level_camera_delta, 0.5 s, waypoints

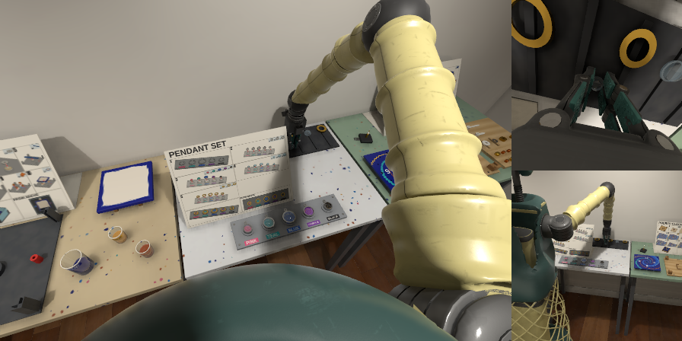R 170 786 801, 1 100 -1, 96 0 29, 18. Base. Head -16 51. Camera 1640, 0 78 63, 100 0 0

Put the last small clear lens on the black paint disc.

R501488500500500500494 B500500500
